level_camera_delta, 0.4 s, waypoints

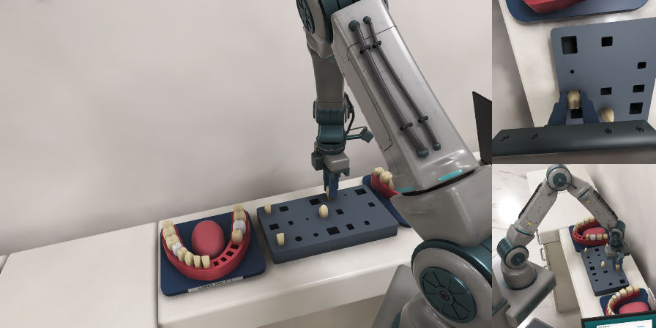R 155 564 763, 0 100 0, 20 0 -98, 21. Base. Camera 627, -6 52 85, 99 11 0

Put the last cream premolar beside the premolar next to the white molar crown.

R481438487500499500479 B500500500
